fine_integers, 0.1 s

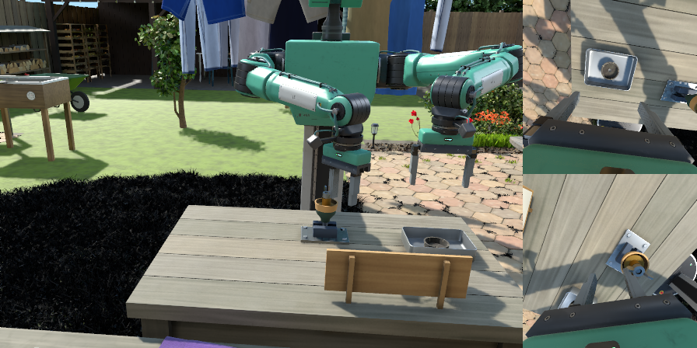R 742 34 127, 1 0 -100, -72 -69 0, 50. L 707 257 167, 0 0 -100, 0 -100 0, 110. Camera 1743 -40 508, -94 -12 -31, -13 99 1
74227,3365,12714,-28880,12329,-88,5004,70720,25734,16748,-31413,-6,56,10981

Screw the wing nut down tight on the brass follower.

74696,901,12691,-29416,10917,-121,4984,70731,25691,16753,-31394,-6,59,10981
